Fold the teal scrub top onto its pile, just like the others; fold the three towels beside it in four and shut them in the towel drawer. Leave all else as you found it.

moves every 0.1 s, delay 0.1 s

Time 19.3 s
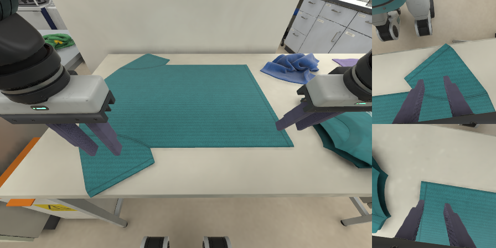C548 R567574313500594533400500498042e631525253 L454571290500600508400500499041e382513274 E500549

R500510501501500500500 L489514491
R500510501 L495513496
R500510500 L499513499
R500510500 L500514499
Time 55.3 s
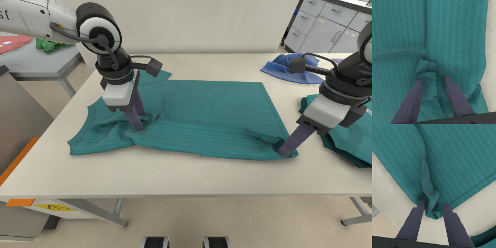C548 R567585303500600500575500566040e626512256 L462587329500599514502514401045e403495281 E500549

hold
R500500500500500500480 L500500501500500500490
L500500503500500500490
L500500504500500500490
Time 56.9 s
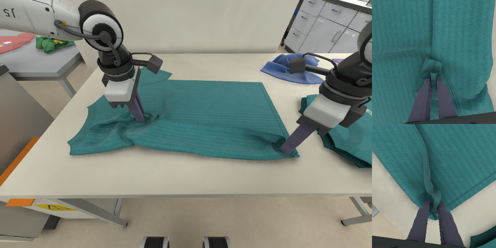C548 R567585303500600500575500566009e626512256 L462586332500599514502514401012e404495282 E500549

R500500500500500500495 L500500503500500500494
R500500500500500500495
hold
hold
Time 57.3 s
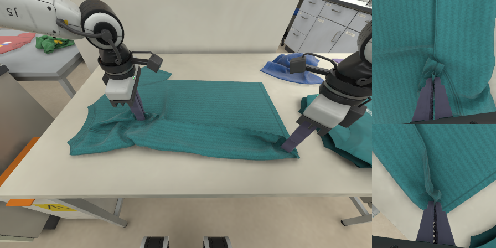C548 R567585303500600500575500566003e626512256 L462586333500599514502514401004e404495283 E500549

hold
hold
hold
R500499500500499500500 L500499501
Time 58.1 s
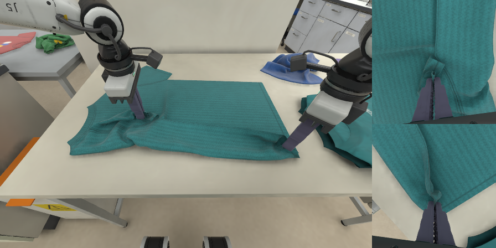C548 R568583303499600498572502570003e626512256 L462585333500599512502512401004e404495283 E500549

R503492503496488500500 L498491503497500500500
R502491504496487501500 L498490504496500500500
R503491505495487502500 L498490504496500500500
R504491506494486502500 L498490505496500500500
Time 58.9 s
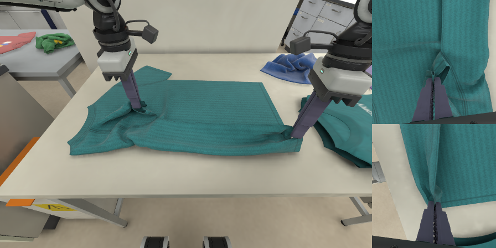C548 R571576308499598481535518592003e621510264 L460576338500600499502499400004e407497286 E500549

R503497508493487501500e488495515 L496496509495500500500e511502507
R503499508493489502500e488496515 L496498509495500500500
R503500508492490502500 L497500510496500500500
R503503509492492502500 L497502511496500500500
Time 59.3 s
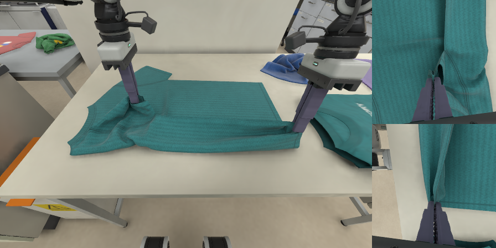C548 R572575311500596471520528594003e617509269 L458575341500600492502492400004e411498288 E500549

R502505509492493501500 L496504511495500500500
R502506508492494501500 L496505511496500500500
R502507509493495501500 L497507511496500500500
R502508509493496501500 L497508511496500500500
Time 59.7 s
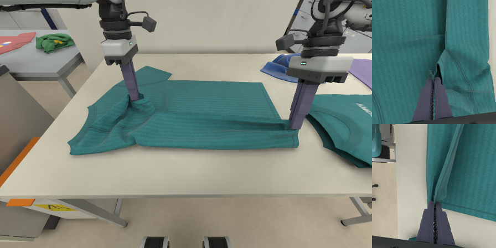C548 R573577315502591459510541591003e611511277 L457577346501599486502486401004e415503292 E500549

R501508508493497501500 L497508511497500500500
R501509507493498501500 L497508511497500501500
R501509507493499501500 L497508510497500501500
R501509507494499501500 L497509509498500500500
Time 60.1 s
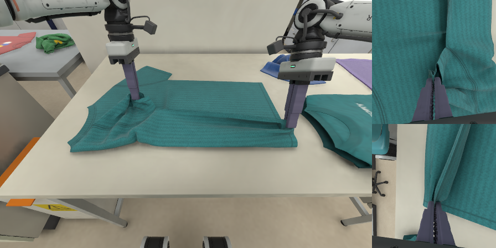C548 R573581318502586449505550586003e605514284 L456581351500598480502480402004e421509297 E500549

R500507506495499501500 L497508508498500500500
R500506504496500500500 L498507506
R500506503497500500500 L499506505499500500500
R500504502498500500500 L499504504499500500500
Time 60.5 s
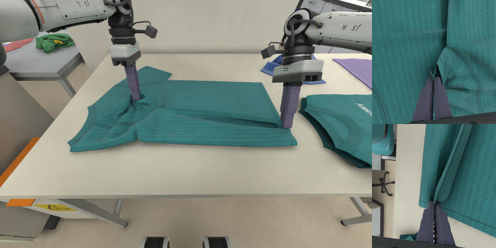C548 R573584321501582442504557582003e599519290 L454584354501597477502477403004e427515300 E500549

R500502502 L499503503
hold
hold
R501500500499500500500
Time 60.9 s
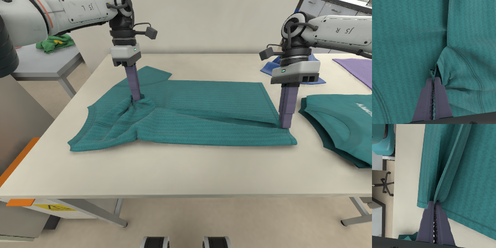C548 R573585321501581442504558581003e598519290 L454585355501597476501476403004e428516300 E500549

hold
hold
hold
R500499500501500500500 L500498498
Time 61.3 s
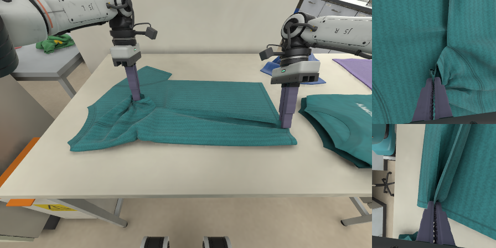C548 R574585321501581441504559581003e598520291 L454585355501597476502476403004e428516300 E500549

R500497499502500500500 L500495496
R500493497503500500500 L499491493
R500490496504500500500 L499488490
R500488496505500500500 L498485486
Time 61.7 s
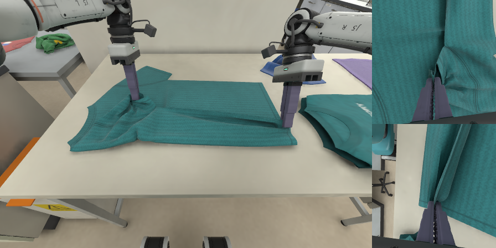C548 R573583320501583444504556583003e599518289 L454582352501597476501476403004e426514299 E500549

R500486495505500500500 L498482483
R500484493506500500500 L498480481
R500483492506500501500e514486483 L498479479499500500500
R501483491507500501500 L498478477
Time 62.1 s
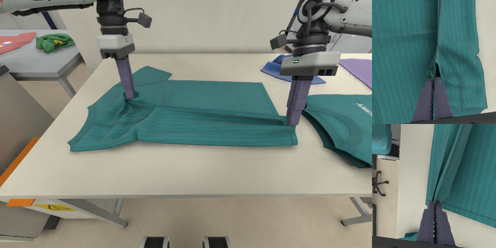C548 R573577318501588452504548587003e605514284 L453574345501597477501477403004e419507295 E500549

R501483491507500500500 L497477477
R500483490507500500500 L497477476e486482484
R500484489507500500500 L497478476e487482484
R500485488507500500500 L497480476
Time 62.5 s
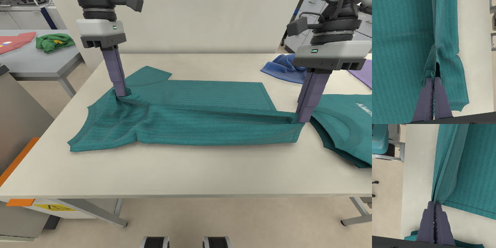C548 R574568313500593463504537593003e613508274 L452563333500597476502476403004e410497287 E500549

R500487488506500500500 L497481477
R500490488505500500500 L497483477
R500491487505500500500 L497485478
R500493486504500500500 L496487479
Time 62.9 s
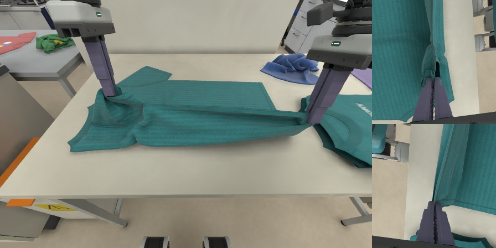C548 R574564308501596471504529596003e617507268 L451557324501597476501476403004e405493282 E500549

R500495486504500500500 L496489479
R499497486503500500500 L497491479
R499499486503500501500 L497492480e491493487
R500501485502500501500 L497494480
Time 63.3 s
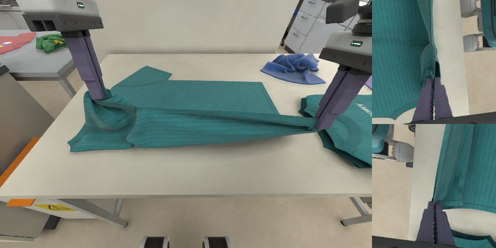C548 R573562302500597477504523597003e621507262 L449552315501597476501476403004e400491276 E500549

R500502485502500500500 L497495480
R499503485502500500500 L497497480
R499504485502500500500 L497498479
R500506484e506503488 L497499479
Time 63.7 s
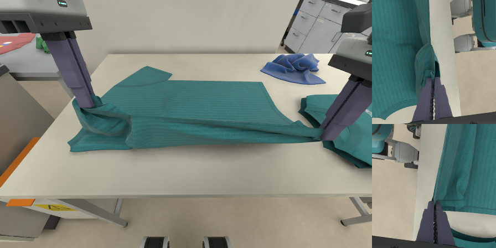C548 R573564295500598481504519598003e626510255 L448550305501597476502476403004e394489269 E500549

R500507484501500500500 L497500479
R499508484502500500500 L497501478e491499487
R499509484 L498502477e490499487
R500510484501500500500 L498503476e490501488
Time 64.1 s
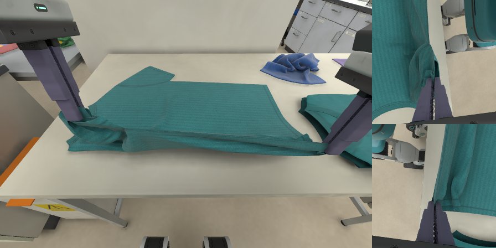C548 R573566288500599483504517599003e628512251 L447550297501597476502476403004e390489265 E500549

R499511485501500500500 L497503477e489502488
R499512485501500500500 L497504476e490503488
R500512485501500500500 L498504476e490503488
R500512486501500500500 L498505477
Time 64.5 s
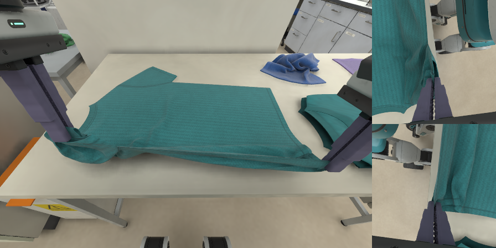C548 R572571282500599485504515599003e631516247 L446552286501597476501476403004e385490259 E500549

R499511486501500500500 L499504478
R499511487 L498505479
R500510489501500500500 L498505480
R500510490 L499504482
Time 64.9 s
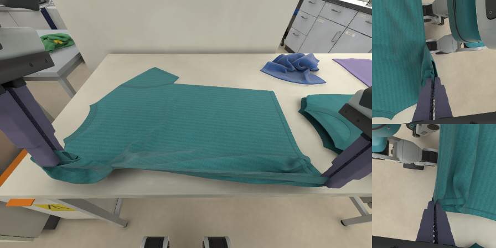C548 R572576276500599487504513599003e633520243 L445554277501597476501476403004e381492255 E500549

R500509491 L499504484
R500507492 L499504487
R500506494 L499503489
R500504496501500500500 L499501492e497504500
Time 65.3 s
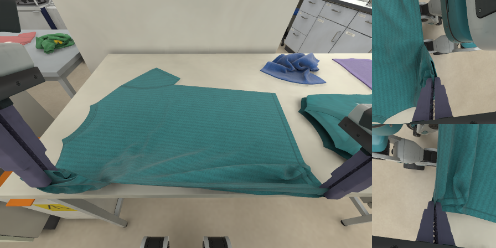C548 R572580272500599487504513599003e634524240 L445556270501597476501476403004e378494252 E500549

R500503497 L500501496e497505503
L500501498
hold
hold
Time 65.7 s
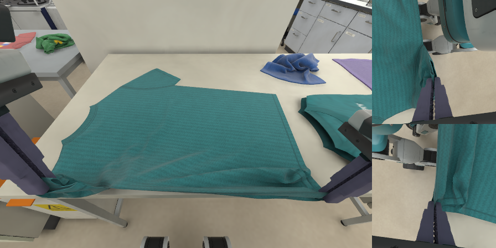C548 R572581271499599488504512599003e634525239 L445557268501597476501476403004e377496252 E500549

hold
hold
hold
hold
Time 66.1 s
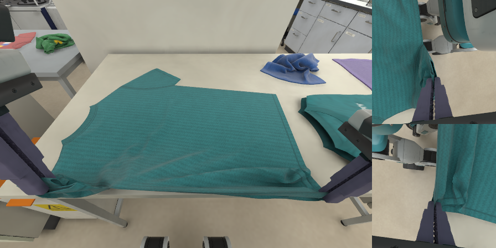C548 R572581271499599488504512599003e634525239 L445557268501597476501476403004e377496252 E500549

R501500500500500499537
hold
hold
R500500500
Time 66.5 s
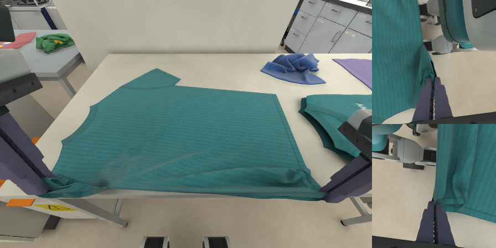C548 R572581271500599488504512599003e634525239 L445557268501597476501476403004e377496252 E500549

hold
hold
hold
hold
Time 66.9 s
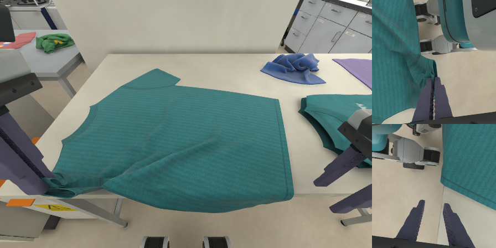C548 R572581271500599488504512599040e634525239 L445557268500597476501476403004e377496252 E500549

hold
hold
R500499500
R501496501
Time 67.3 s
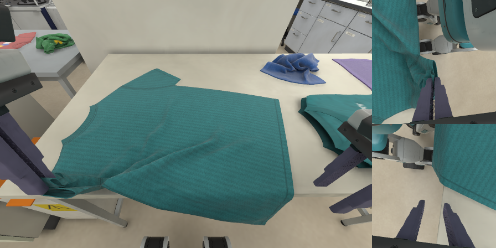C548 R572581271500599488504512599040e634525239 L445557268501597476501476403004e377496252 E500549

R503492503
R505487504
R506484505
R505485504
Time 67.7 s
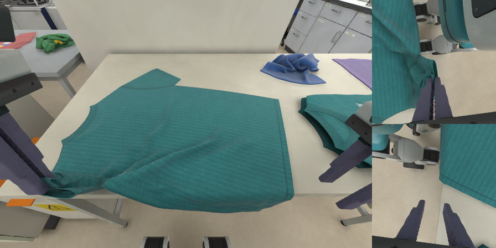C548 R573577273500599488504512599040e634524239 L445557268501597476501476403004e377496252 E500549

R504488503
hold
R500498501
hold
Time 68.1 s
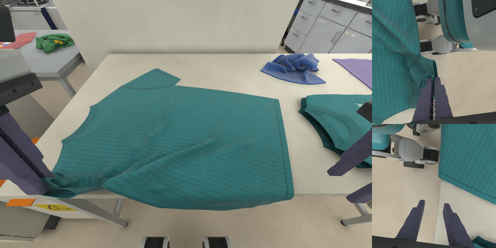C548 R575573274500599488504512599040e634523239 L445557268501597476501476403004e377496252 E500549

R500500500
hold
hold
R500500501500500500467
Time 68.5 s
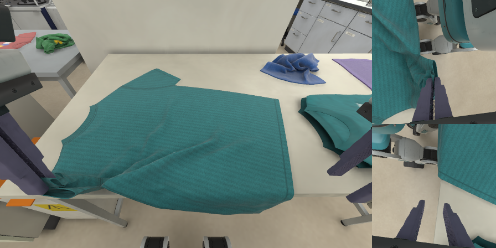C548 R575573274500599488504512599040e634523239 L445557268501597476501476403004e377496252 E500549

R501500504501500500500
R501499509502500500500
R502498517504500500500
R503498524506500500500
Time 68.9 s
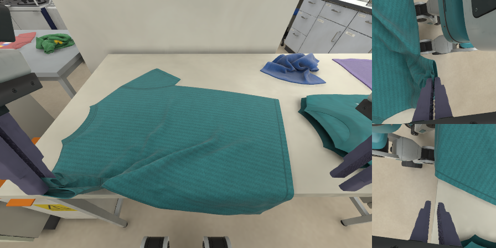C548 R575572277500600490504510599005e634523240 L445557268501597476501476403004e377496252 E500549

R503498530507500501500
R504498535508500500500e498493505
R504497540509500500500e497491506
R504497542510500500500
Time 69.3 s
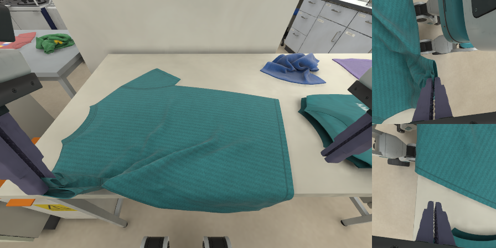C548 R577571293500600502504498600004e633519243 L445556268501597476501476403004e377496252 E500549

R505497542510500500500
R504498542510500500500
R503498540510500500500
R503499537509500500500
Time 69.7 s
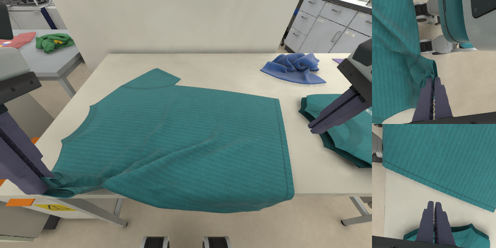C548 R578570309500599515504485599004e631518246 L445556268501597476501476403004e377496252 E500549

R503500536508500500500e496495509
R502502536508500500500e496495509
R502505537508500500500e495496510
R502508538508500500500
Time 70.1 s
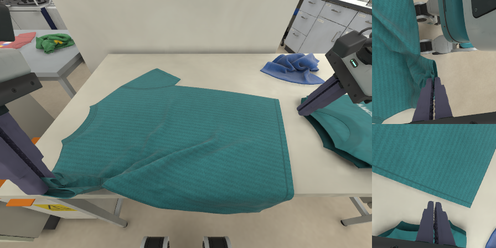C548 R579571325500596526504474596004e629516251 L445557268500597476501476403004e377496252 E500549

R502509539508500500500
R501510539508500501500
R501511537508500501500
R501512535507500500500
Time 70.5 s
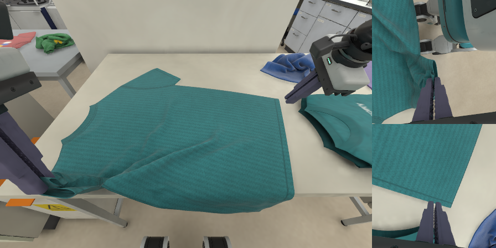C548 R580575342499593537504463593004e627515257 L445556268501597476501476403004e377496252 E500549

R501512531506500500500
R501512526505500500500e494500511
R501511520504500500500
R500510515503500500500
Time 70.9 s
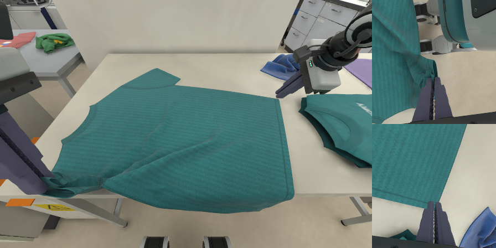C548 R581580355499590544504456590004e624516262 L445556268500597476501476403004e377496252 E500549

R500511509
R500511505
R500511504
R500510504
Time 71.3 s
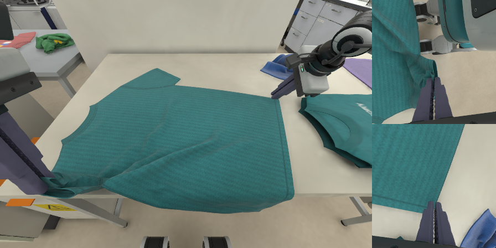C548 R581585359499589545504455589004e623517265 L445556268500597476501476403004e377496252 E500549

R500508502
R500505501
R500503500
hold
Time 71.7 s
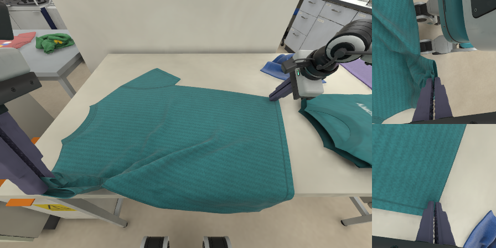C548 R581588360499589546504454589003e622519266 L445556268501597476501476403004e377496252 E500549

hold
R500501502
R499501503
R499502506
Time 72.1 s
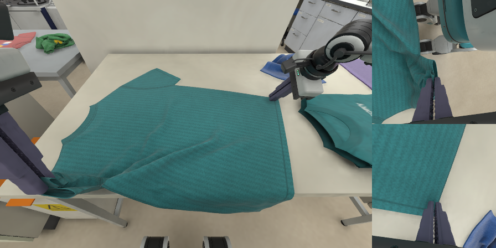C548 R581588360499589546504454589003e622518267 L445556268501597476501476403004e377496252 E500549

R499501508
R498501511
R498501514
R498501516
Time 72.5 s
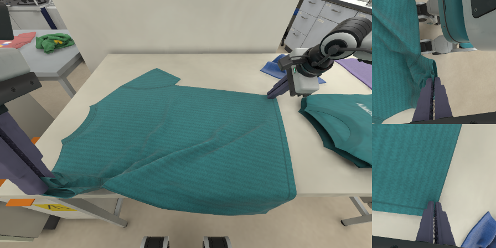C548 R580588365499589545504455589003e619518270 L445556268501597476501476403004e377496252 E500549

R498501517
R498501518
R498501520501500500500
R497501521
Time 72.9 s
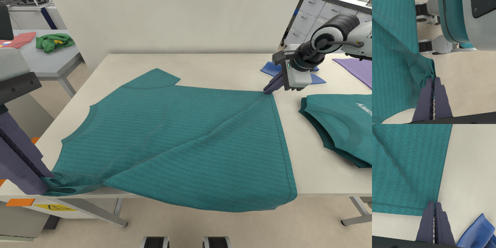C548 R579588371499589545504455589003e616518275 L445556268501597476501476403004e377496252 E500549

R497501522e486499514
R497502523e484499515
R497502522
R497501522501500500500
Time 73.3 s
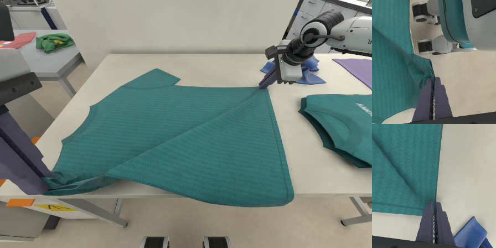C548 R578588381499589546504454589003e610518281 L445556268501597476501476403004e377496252 E500549

R498501522
R498502521
R498502520
R498502519
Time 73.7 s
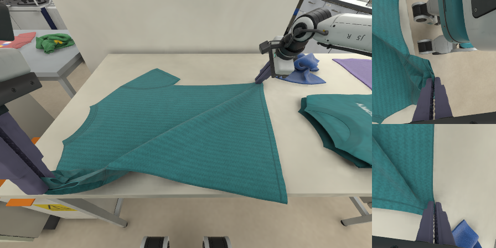C548 R577588390499589546504454589003e603520287 L445556268501597476501476403004e377496252 E500549

R498502518
R499502517
R499502515
R499502512
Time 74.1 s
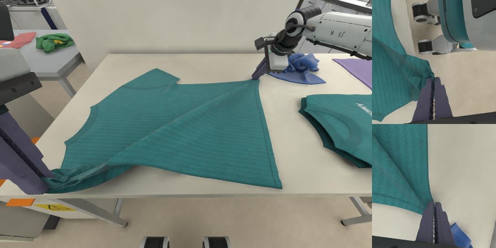C548 R576588397499589546504454589003e595523293 L445556268501597476501476403004e377496252 E500549

R499502510
R501502508
R501502505
hold
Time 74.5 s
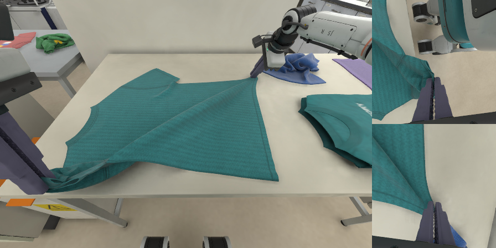C548 R575588401499589546504454589004e590525296 L445556268501597476501476403004e377496252 E500549

hold
hold
hold
hold
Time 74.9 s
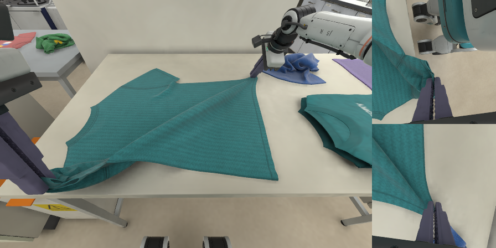C548 R575588401499589547504454588003e589525296 L445556268501597476501476403004e377496252 E500549

L501500501
L503500501
L506500501
L508501501
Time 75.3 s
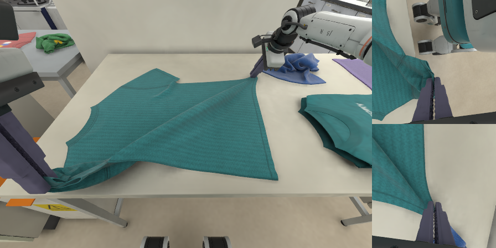C548 R575588401499588547504453588004e589525296 L446557269501597476501476403004e378495253 E500549

R503502500 L510501501
R505502499 L512501501
R508502497 L513501501
R510502495 L513501501
